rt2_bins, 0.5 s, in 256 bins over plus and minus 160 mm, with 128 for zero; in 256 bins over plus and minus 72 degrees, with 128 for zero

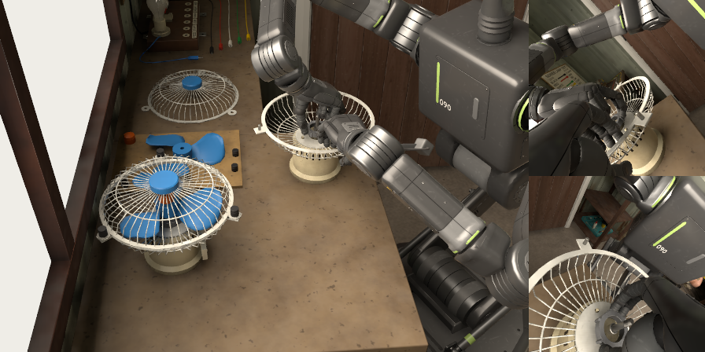R 383 -131 938, -1 0 -100, -100 9 1, 41, tips 15 18 124, 23 74 125, 7 75 125, -10 43 56, -22 42 51. L 394 -23 944, -6 -43 -90, 31 85 -43, 25, tips 15 -27 125, 21 -67 125, 4 -67 125, -12 -68 121, -27 -69 109. Base. Camera 997 760 1698, -37 -67 -64, -87 48 -1

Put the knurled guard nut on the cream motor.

0 128 128 124 128 128 128 185 128 128 128 129 129 128 127 127 127 128 128 128 128 128 128 128 128 128 128 128 128 188 128 128 128 128 128 128 128 128 128 128 128 128 128 128 128 128 128 128
